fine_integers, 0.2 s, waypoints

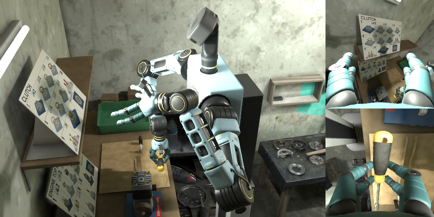R 241 -149 122, 1 0 -100, 100 -5 1, 24, tips 19 -18 129, 19 22 131, -19 17 130, -19 -19 130. L 384 203 694, 74 -59 -32, -54 -81 23, 112, tips 19 66 131, 19 -66 131, -19 -66 131, -19 66 131. Base. Camera 399 1167 1305, -11 -83 -55, -99 16 -3
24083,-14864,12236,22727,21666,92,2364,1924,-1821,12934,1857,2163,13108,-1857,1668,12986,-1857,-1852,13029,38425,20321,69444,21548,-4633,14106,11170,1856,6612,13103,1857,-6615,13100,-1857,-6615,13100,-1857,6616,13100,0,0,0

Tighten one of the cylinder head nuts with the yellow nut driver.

24040,-14806,12408,22824,21580,122,950,1853,718,11706,1857,-1931,10617,-1757,-1632,11086,-1757,1748,10929,38413,20328,69420,21561,-4641,14110,11170,1856,6612,13103,1857,-6616,13100,-1857,-6616,13100,-1857,6616,13100,-24,-29,4
